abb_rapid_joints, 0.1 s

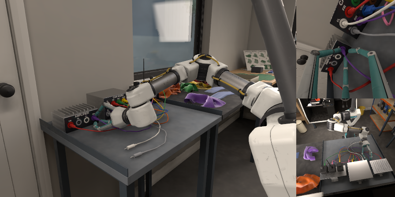R joints 133 18 -106 106 -147 79 102, 818 35 28, 95 0 -31, -31 0 -95, 26, tips 0 -24 200, 15 8 199, -14 9 200. Torso joints 98. Base. Camera 87 522 357, 64 -72 -26, -75 -66 0
MoveAbsJ [132.8,18.1,-106.3,106.4,-147.4,79.3,101.5], vmax, fine, tool0;
g_MoveTo 25.8;
Set_thumb [0.0,-24.3,199.5];
Set_index [14.9,8.2,199.2];
Set_middle [-14.2,8.5,199.6];
Set_torso [97.7];
Set_base [0.0,0.0,0.0];

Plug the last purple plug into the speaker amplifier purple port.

MoveAbsJ [133.4,18.0,-106.8,108.3,-147.3,80.6,102.9], vmax, fine, tool0;
g_MoveTo 23.5;
Set_thumb [0.0,-19.9,199.6];
Set_index [15.2,8.0,199.3];
Set_middle [-14.2,8.7,199.7];
Set_base [0.0,-0.1,0.0];
